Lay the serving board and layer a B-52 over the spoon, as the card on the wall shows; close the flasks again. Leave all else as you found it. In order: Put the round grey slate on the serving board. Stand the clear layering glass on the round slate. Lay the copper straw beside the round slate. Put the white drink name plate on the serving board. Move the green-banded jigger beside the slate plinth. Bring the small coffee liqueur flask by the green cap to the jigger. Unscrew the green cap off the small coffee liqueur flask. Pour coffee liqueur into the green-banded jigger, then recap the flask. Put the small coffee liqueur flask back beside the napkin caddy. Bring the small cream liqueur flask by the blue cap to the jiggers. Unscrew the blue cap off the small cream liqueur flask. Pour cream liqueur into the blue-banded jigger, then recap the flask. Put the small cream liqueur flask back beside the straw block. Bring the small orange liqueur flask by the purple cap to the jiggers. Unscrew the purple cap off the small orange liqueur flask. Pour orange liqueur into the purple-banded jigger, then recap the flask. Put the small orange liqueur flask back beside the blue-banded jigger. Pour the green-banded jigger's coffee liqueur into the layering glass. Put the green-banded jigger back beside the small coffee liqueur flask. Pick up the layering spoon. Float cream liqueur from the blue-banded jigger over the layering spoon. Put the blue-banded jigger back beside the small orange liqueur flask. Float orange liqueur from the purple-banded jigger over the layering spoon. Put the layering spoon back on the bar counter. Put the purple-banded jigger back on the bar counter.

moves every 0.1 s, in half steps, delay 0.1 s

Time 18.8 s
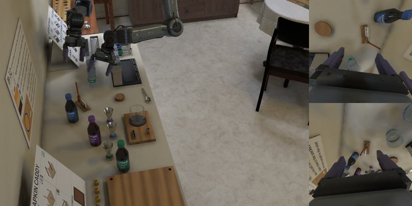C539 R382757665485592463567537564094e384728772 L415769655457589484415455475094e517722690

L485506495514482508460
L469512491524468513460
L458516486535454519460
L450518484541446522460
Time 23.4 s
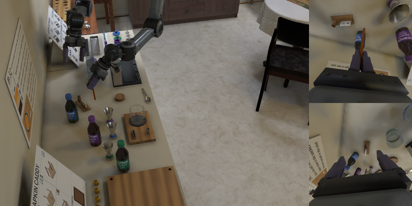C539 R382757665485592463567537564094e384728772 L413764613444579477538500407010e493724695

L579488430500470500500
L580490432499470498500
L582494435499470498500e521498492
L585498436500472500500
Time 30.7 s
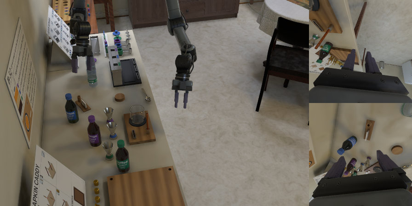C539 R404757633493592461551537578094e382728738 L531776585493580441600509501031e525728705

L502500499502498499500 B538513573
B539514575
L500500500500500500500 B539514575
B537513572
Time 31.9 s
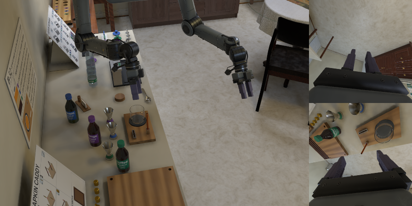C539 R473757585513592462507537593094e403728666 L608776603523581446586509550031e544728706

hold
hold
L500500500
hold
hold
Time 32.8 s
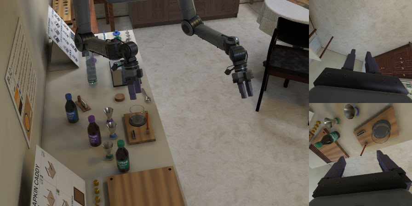C539 R468759588512593465528531591093e402729671 L607776604523581446586509549031e544728706

R447524540519574481500
R444524539519578481460
R444524539518580484466
R446522538519582486500
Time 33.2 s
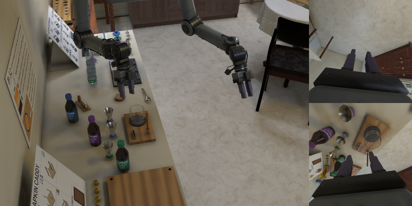C539 R456764597507596474578511561035e397730681 L607776604523581446586509549031e544728706

R447520535518582487500
R447520535517582490500
R447520535515582493500
R448520534514582496500
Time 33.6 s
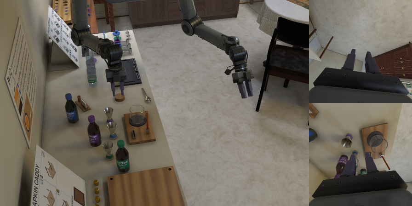C539 R444768605502599484600499503030e392729687 L607776604523581446586509549031e544728706

R445522533514584496500
R447522532512584497500
R447520532512582500500
R446522531511582503500
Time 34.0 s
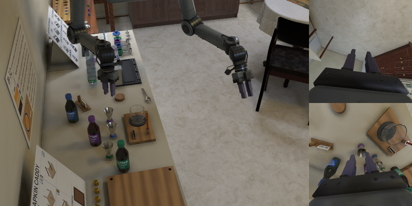C539 R432773612497600494581499442030e387728691 L607776604523581446586509550031e544728706

R446524531509584506500
R448524530508584509500
R446526531509582511500
R446528531507582512500
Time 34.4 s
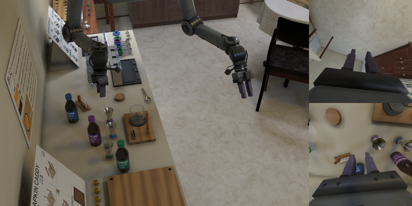C539 R420779619491599505530508405030e380727691 L607776604523581446586509549031e544728706

R445528529505582516500
R445530529504582518500
R445532529503582520500
R445534529501580521500
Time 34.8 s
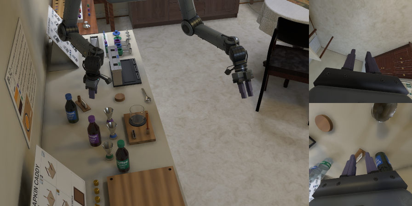C539 R408785626485597517466511407030e375725691 L607776604523581446586509549031e544728706

R444536527502576522500
R448536527502570522500
R463526520500552519500
R477516512499532514500
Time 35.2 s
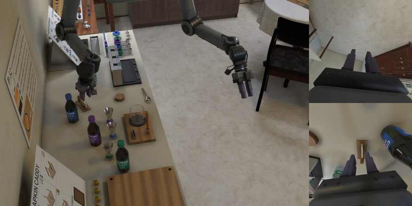C539 R397793632481595526423502436030e373724691 L607776604523581446586509550031e544728706

R489508505500514507500
hold
hold
hold
R498508501500500500500
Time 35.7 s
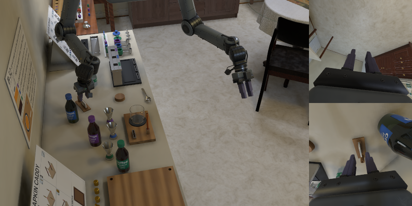C539 R396794632479594527419500441030e372724691 L607776604523581446586509550031e544728706

R496520505
R495536510
R493544511500502500500
R495538510
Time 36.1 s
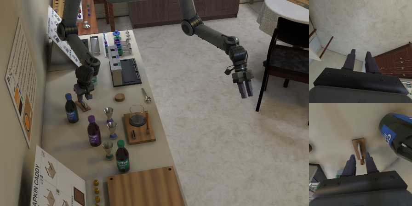C539 R395800634480594528419500442030e378726694 L607776604523581446586509550031e544728706

R495526508
hold
hold
R499500498
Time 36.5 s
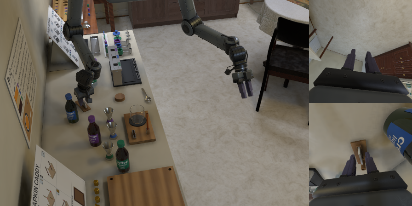C539 R394804635480594528419500442030e382727695 L607776604523581446586509550031e544728706

R500502500500500500470
R500500500
hold
hold
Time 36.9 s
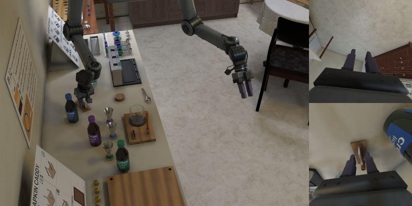C539 R394804635480594528419500442025e382727695 L607776604523581446586509550031e544728706

hold
hold
hold
hold
R500486500
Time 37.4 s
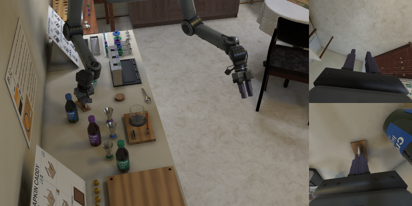C539 R394804635480594528419500442004e382727695 L607776604523581446586509550031e544728706

R504468495499494498500
R520454479498472489500
R540446459496448482500
R557444444494432478500
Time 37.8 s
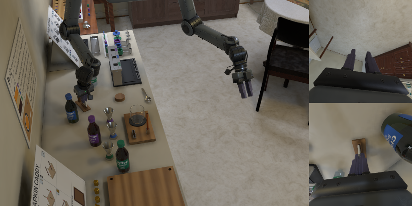C539 R397796632481595523428503430004e376725694 L607776604523581446586509550031e544728706

R565446437492424479500
R571450433491422482500
R574454433491424485500
R574460433490424487500
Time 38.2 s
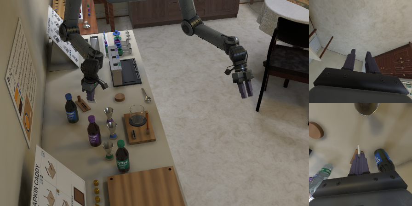C539 R412785618486599508479505402004e380727688 L607776604523581446586509550031e544728706

R576466432489424490500
R579472430489424493500
R581478429488422496500
R582486431487420498500
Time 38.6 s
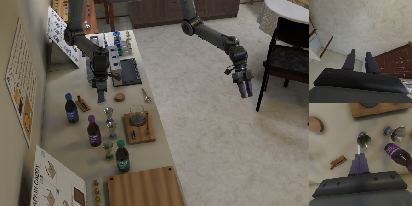C539 R429778602492599493538497407004e389729681 L607776604523581446586509550031e544728706

R582496431487418501500
R582510431486418504500
R580522432485418507500
R576536437484418508500
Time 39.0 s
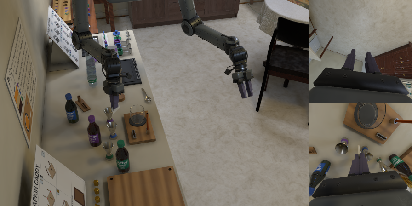C539 R447778587498598480585491448004e401729672 L607776604523581446586509550031e544728706

R572550442483420510500
R564562451484426512500
R552566459484436512500
R531556474490460506500
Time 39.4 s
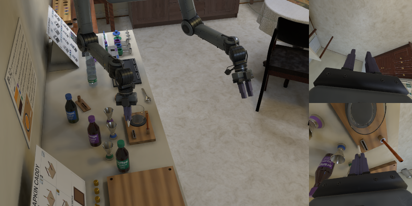C539 R463789574505595469600497506004e406727662 L607776604523581446586509550031e544728706

R510540489495482503500
R502522499
hold
hold
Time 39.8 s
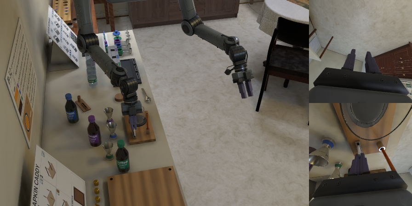C539 R466797572507594466598500520004e407726660 L607776604523581446586509550031e544728706

R497500499
hold
R498504501
R497510502
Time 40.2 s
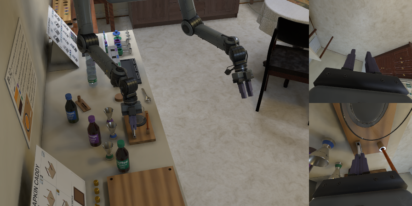C539 R466797572507594466598500519004e407726660 L607776604523581446586509550031e544728706

R497512502
R497510499
R500510500
R502510499
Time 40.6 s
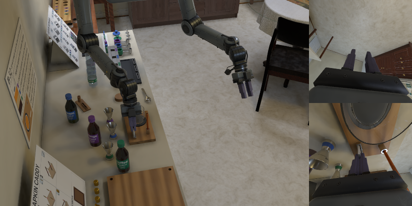C539 R465799572507594466598500519004e407726660 L607776604523581446586509550031e544728706

R500510500
R500508500
R500508500
R500506500
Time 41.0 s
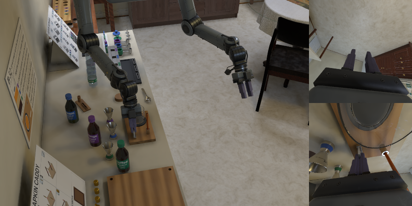C539 R465801572507594466598500519004e408726660 L607776604523581446586509550031e544728706

hold
R500502500
hold
hold
R500502500500500500526
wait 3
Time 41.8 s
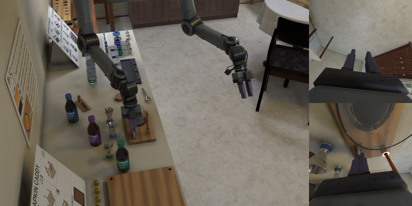C539 R465802572507594466598500519004e408726659 L607776604523581446586509550031e544728706

R500500500
hold
hold
hold
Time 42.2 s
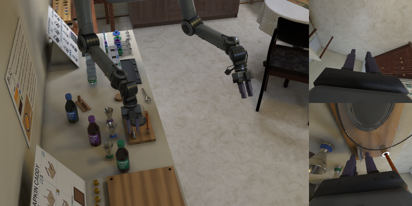C539 R465802572507594466598500519030e408726659 L607776604523581446586509550031e544728706

R499486506
R497468511500500500540
R489450509500502500540
R478438499496504500540
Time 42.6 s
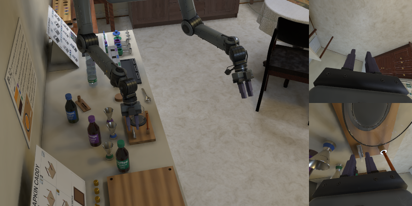C539 R464795574507594466598500519030e405727662 L607776604523581446586509550031e544728706

R460446469488510500540
R442460437483514499533
R434468419480514498500
R430476416480516498500
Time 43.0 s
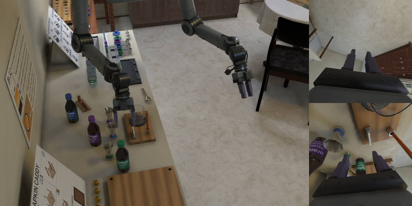C539 R453785562504589455600501510074e398726660 L607776604523581446586509549031e544728706

R433486421480514498500
R436492427481514500500e476486472
R452496445486510499500e481488477
R469500465490506499500
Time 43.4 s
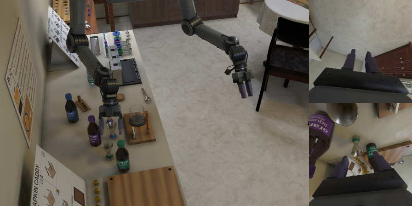C539 R439783546499582443600500500074e394723655 L607776603523581446586509550031e544728706

R486502485
hold
hold
hold
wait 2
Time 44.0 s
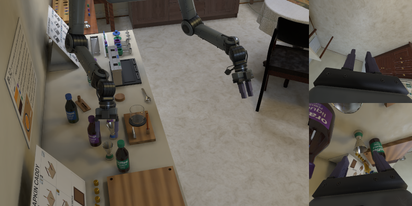C539 R438783545499581442600500498074e393723654 L607776604523581446586509550031e544728706

R501500502
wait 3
R500512496
R500524488
R501540478
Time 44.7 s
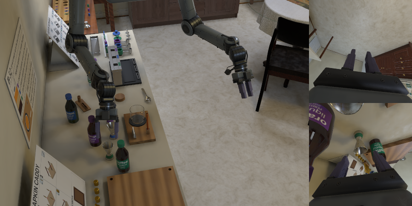C539 R437786544499581442600500498074e395723653 L607776604523581446586509550031e544728706

R499550472
R501544478
R501528486
R500514493
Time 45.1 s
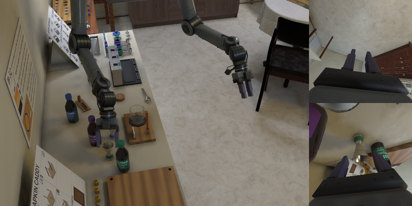C539 R438795539499581442600500498074e400720647 L607776604523581446586509550031e544728706

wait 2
R500498500500500500460
R500500500500500500460
R500500500500500500460
hold
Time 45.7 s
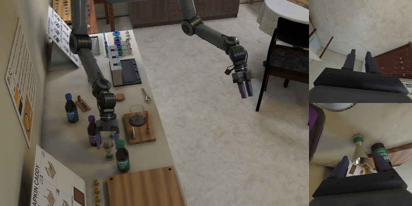C539 R437796538499581442600500498074e400720647 L607776604523581446586509550031e544728706

hold
R500500500500500500463
hold
hold
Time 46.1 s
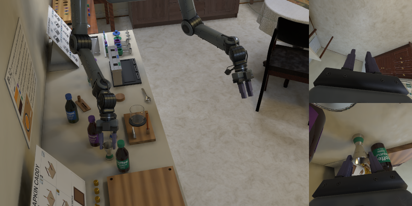C539 R438795538499581442600500498047e400720647 L607776604523581446586509550031e544728706

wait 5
R500486500
R502468503
R509448518500502504500
R519436535502502508500
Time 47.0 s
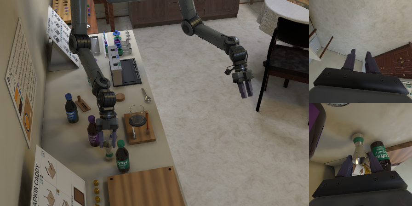C539 R438791539498581442600501498047e398721649 L607776604523581446586509550031e544728706

R527430552505500509500
R524432563506500510500
R523438572505500511500
R521446581504500510500
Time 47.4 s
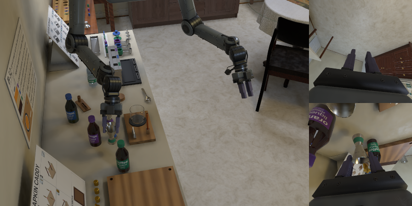C539 R443775551492583444600508498047e391722654 L607776604523581446586509549031e544728706

R518456587505502509500
R515468594504502507500
R513478598501500506500
R510490600503500505500
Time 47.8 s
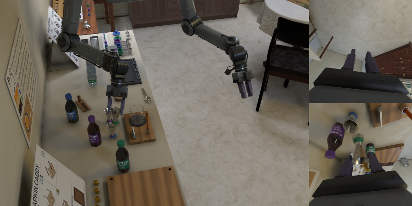C539 R447766571488583446599513498047e379719651 L607776604523581446586509549031e544728706

R507502599
R510512600
R509520598499500498500
R509528595
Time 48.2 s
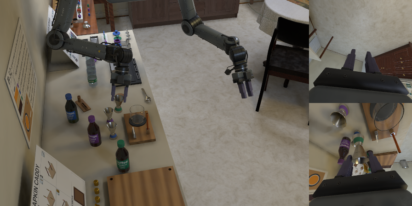C539 R449767594487584447599514498047e371711644 L607776604523581446586509550031e544728706

R511536594500500496500
R513542590499500494500
R518548587498500492500
R522552582496500490500
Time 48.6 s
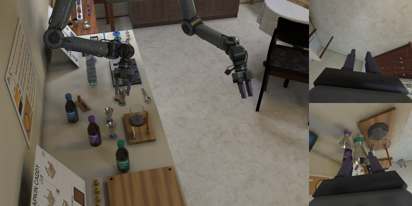C539 R452775614490583445599511498047e375705634 L607776604523581446586509550031e544728706

R528556579495500489500
R531558570495498489500
R527556552496498490500
R518550533498500492500
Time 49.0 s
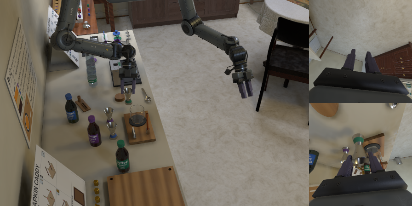C539 R458788630497581442600502498047e389707630 L607776604523581446586509550031e544728706

R508538514
R502524503
R500512500
hold
